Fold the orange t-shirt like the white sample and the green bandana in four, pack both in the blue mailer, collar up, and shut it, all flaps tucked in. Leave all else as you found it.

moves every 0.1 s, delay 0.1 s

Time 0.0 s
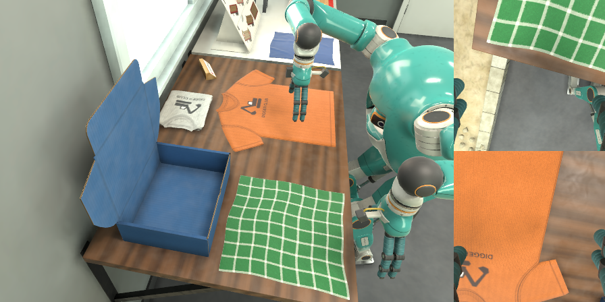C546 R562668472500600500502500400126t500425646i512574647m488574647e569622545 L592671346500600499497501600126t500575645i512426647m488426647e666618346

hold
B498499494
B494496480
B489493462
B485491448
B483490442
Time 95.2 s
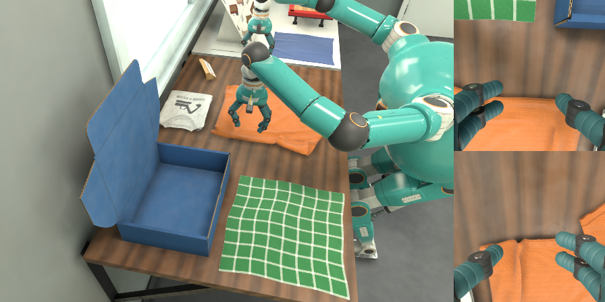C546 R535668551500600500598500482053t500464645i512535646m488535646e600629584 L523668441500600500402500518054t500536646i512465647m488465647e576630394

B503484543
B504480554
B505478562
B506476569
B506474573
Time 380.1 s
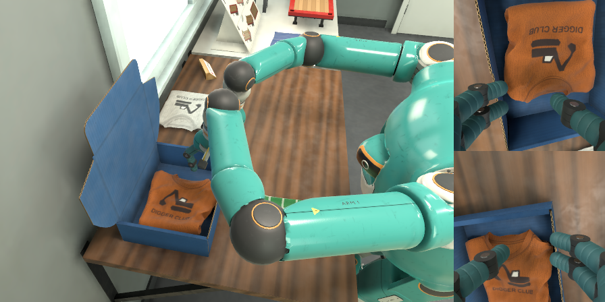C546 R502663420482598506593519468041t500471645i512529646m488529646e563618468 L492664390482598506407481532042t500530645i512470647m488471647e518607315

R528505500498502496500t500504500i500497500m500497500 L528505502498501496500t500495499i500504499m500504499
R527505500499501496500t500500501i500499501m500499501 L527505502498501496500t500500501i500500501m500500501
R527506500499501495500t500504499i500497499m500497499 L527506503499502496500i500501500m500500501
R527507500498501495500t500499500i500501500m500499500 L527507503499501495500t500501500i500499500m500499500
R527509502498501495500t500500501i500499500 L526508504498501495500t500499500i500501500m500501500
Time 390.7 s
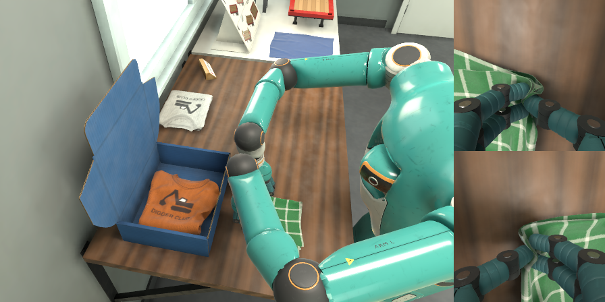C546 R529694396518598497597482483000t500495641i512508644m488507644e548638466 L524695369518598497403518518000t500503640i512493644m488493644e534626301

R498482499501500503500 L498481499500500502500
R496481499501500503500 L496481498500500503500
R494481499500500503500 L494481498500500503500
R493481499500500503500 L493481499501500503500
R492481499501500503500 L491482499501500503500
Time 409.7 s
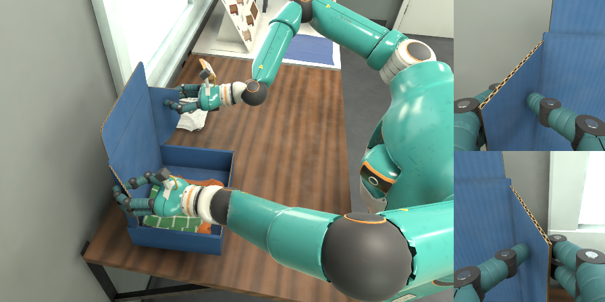C546 R466639435402517508508500600001t500491644i512508646m488510646e558596488 L451639358406518528529499596002t500506644i512489646m488486647e542584294

R498500485500510500500 L504499513500489501500
R498499485500510500500m500496499 L503499513500489500500m500504499
R497499485500510500500m500497499 L502499514500489500500
R497499486500510500500 L501499514500489501500
R498500489500507500500t500502499m500498499 L500499511500492501500
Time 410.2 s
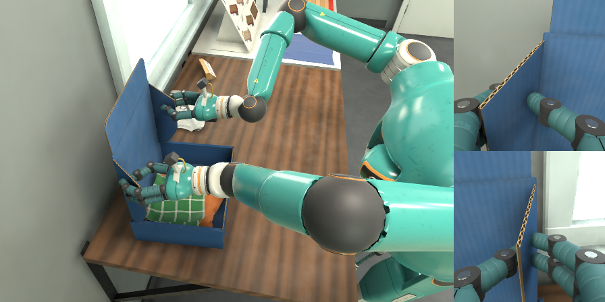C546 R465639430406517529529500596001t500490645i512509647m488508646e549597473 L453640363402518507507500600002t500506644i512489646m488486647e538582309

R499500492
L500499503
Ri500493497
Rm500498499
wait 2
Ri500492497 L500499502500499501500i500503499m500502499
Li500499500m500499500
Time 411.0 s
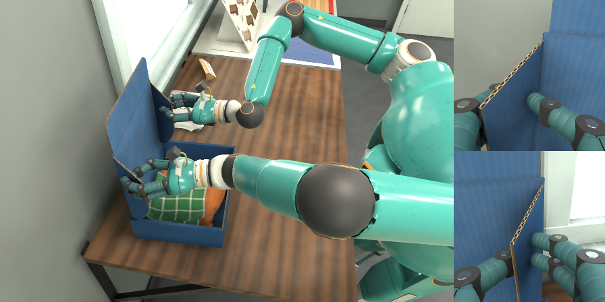C546 R465639429407517532532500595002t500490645i512510647m488508646e548598471 L453640364402518504504500600002t500506644i512489646m488486647e538582311

L499499501500499501500t500502500i500498500m500498500
L499499499t500501500i500501500m500501500
Ri500492496m500499500 L499500498500498500500t500502500i500500499m500500499
L500500498
L500499499501500501500t500510501i500493500m500493500
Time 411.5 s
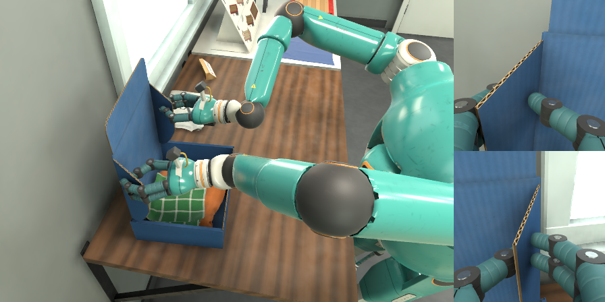C546 R465639429407517532532500595001t500490645i512509647m488508646e548598471 L453640363402518501502500600005t500508644i512486646m488484647e538582312

L500499497501502501500t500508501i500496500m500496500
L501500495500505500500t500510501i500492500m500492500
Ri500493497 L503500494500508500500t500504501i500496500m500496500
Rm500498499 L505500494500509500500t500505500i500495500m500495500
L506500492500509500500t500504500i500496500m500496500
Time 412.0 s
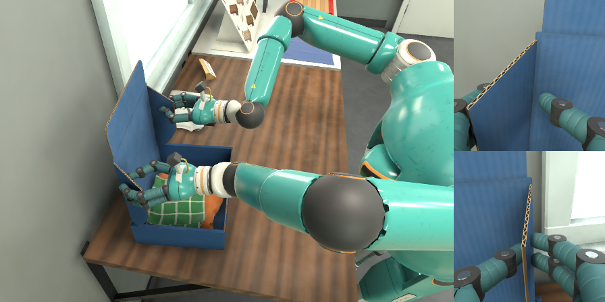C546 R465639428407517531532500595001t500490645i512508646m488508646e548598471 L454640361402518510511500599025t500518646i512478647m488475647e539582307

Rt500502499 L507500492500509500500
L508500492500509500500i500497500m500497500
L508500493500508500500t500496499i500503499m500503499e507505477
Rm500498500 L506500494500506500500t500493498i500506499m500506499
L503500497
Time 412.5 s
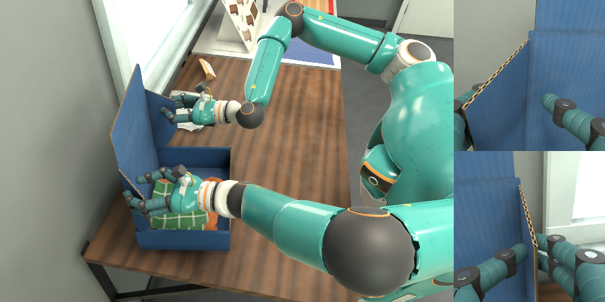C546 R465640428406517531531500595000t500491644i512507646m488508646e548598471 L458640358405518526526500597029t500520645i512475646m488472646e543582294

hold
Li500503500m500504500
Lt500507502i500502501m500504501
Lm500505501
Lm500505500
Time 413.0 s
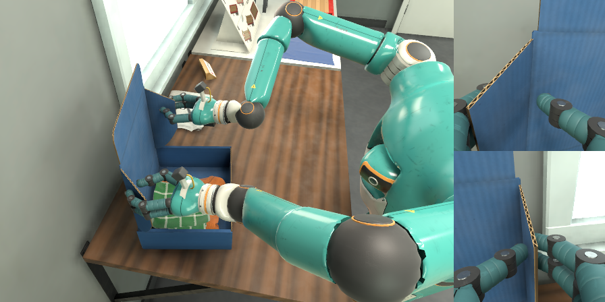C546 R465639428406517531531500595000t500491644i512507646m488508647e548598471 L459640357405518527527500596025t500520645i512478647m488477647e544583292

hold
Lm500504499
Lm500505499
hold
Rm500498499
L499500499
L497500497500499500500i500499500
L495500495500497500500t500501500m500503499
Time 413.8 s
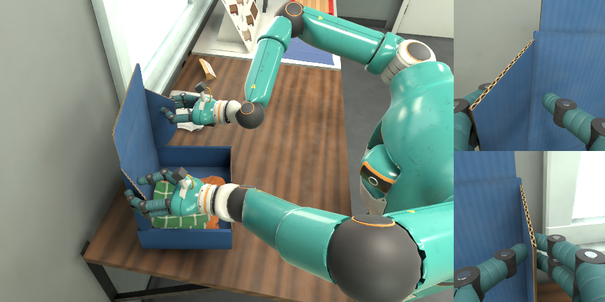C546 R465639428406517531531500595000t500491644i512507646m488508646e548598471 L458640357405518527527500596026t500522646i512479647m488479647e544583292

L493499492500496500500m500501499
L493499490500496500500t500502500i500498500m500499499
L495499490m500498499
L498500491500501500500m500497500
L501500490500506500500t500501500m500497501
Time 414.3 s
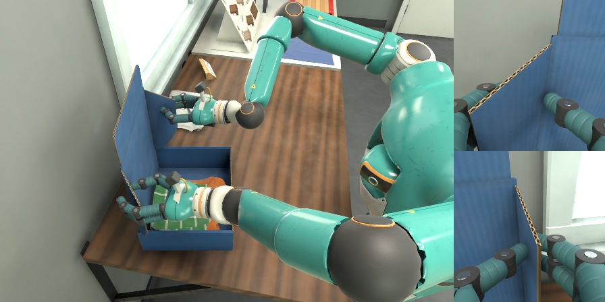C546 R464639428406517531531500595000t500491645i512507646m488508646e548598471 L455639353404518522523500597028t500524646i512477647m488480646e544583292

L503500490500510500500t500501500i500499500m500497501
L505501490500511500500
L506501491501511500500
L506500491500511500500m500499500
L506500490500511500500
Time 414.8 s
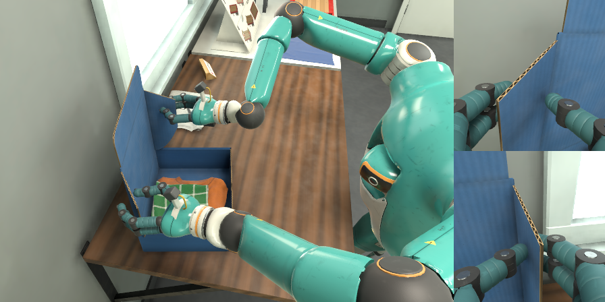C546 R465639428406517531531500595000t500491644i512507646m488508646e548598471 L458640348410517539540500592031t500525646i512476647m488477647e549585281

L507499491500511500500
L507501491500510500500
L505500494500508500500
L503500496
hold
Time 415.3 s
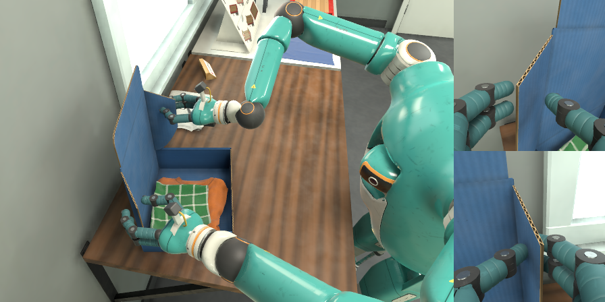C546 R465639428406517531531500595000t500491644i512507646m488508646e548598471 L461640344417518554554500584032t500525646i512476647m488476647e555590270

L501501500500501500500
hold
hold
hold
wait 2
L500499499501501500500t500498500i500502500m500502500
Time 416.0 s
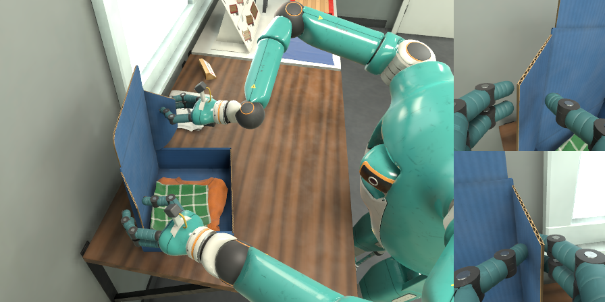C546 R465639428406517531531500595000t500491644i512507646m488508646e548598471 L461640344418518554555500583032t500525646i512476647m488476647e556591269

Rt500507497i500491496m500493497 L500499498501503500500t500496499i500504499m500503499
Rt500514493i500486493m500488494 L500500497500504500500t500497500m500503500
Rt500517492i500483492m500485493 L501501496500504500500t500495499i500505499m500504499
L501500497500504500500t500490497i500508498m500508498
L501500498500503500500t500496500i500504500m500504500
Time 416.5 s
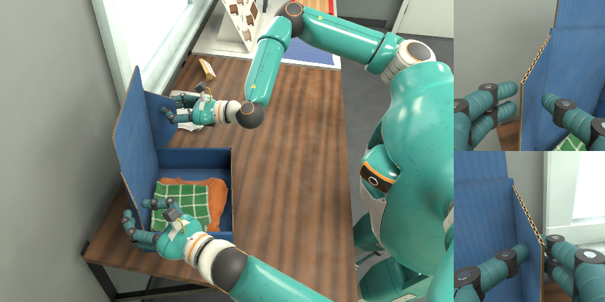C546 R465639428406517531531500595000t500492644i512506646m488507646e548598471 L462640343421517559560500580023t500520645i512481646m488480646e558594267

Ri500483491 L500500499500503500500t500498501i500503501m500503501
L500500499500503500500t500502502i500498501m500499501
L500500499500502500500t500496499i500504499m500503499
Lt500499500i500501500m500502500
L500500500t500494498i500505499m500504499
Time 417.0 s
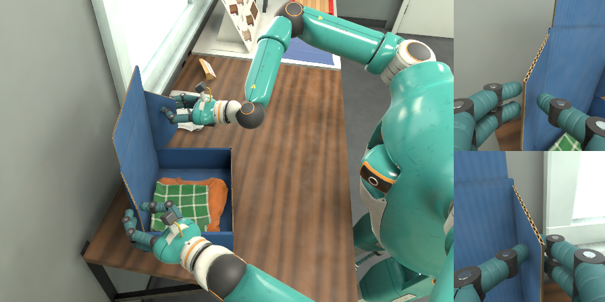C546 R465639428406517531531500595000t500492644i512506646m488507646e548598471 L462640342424517562563500577013t500515645i512485646m488485646e559597265

Lt500499501i500501501m500501501
L500500500t500498500i500502500m500501500
Lt500492497i500507498m500506498
Lt500499500i500502500m500501500
Lt500494498i500505498m500505499
Lt500502501i500499500m500499500
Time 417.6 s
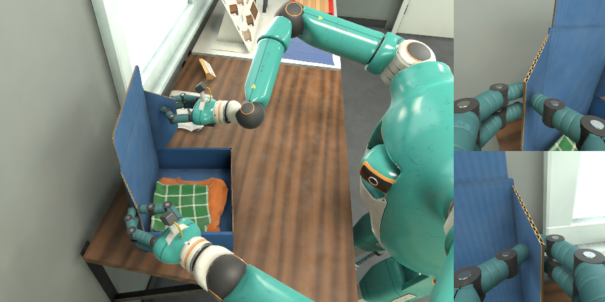C546 R465639428406517531531500595000t500492644i512506646m488507646e548598471 L462640342424517562563500577002t500509643i512491645m488489645e559597264

Lt500493497i500506498m500506498
Lt500487493i500511495m500511495
Lt500484491i500514494m500513494
Lt500485493
Lt500486493m500512495
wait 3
R500500499500498500500 L502499503500496500500
R501500499500495500500 L503499505500490500500
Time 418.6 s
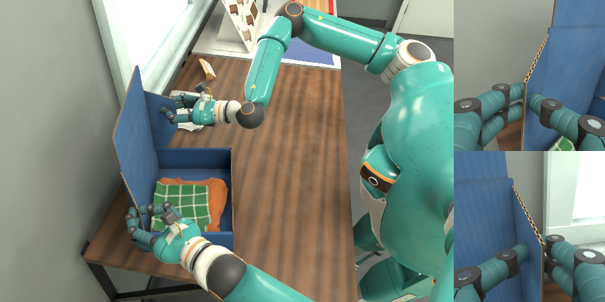C546 R464639428406517530531500595000t500492644i512506646m488507646e548598471 L462640342424517562563500578000t500506643i512492645m488491645e558596265

R502500499500493500500 L504499506500488500500
R502500498500493500500 L504500506499488500500
R501500497500493500500 L504500506499488500500
R501500497500492500500 L503500506500487500500
R501500498500492500500 L503500507500487500500
